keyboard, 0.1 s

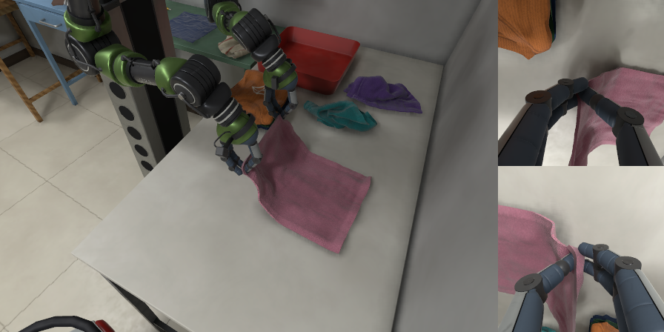R -13 537 462, 9 99 -5, -95 11 30, 0, tips 0 -9 146, 12 5 148, -12 5 148. L 92 536 663, 10 99 -5, 89 -11 -43, 0, tips 0 6 146, 12 0 147, -12 -6 148. Base. Camera 659, 0 76 65, 100 0 0

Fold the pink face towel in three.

R> d1 L> d1 s1 j1
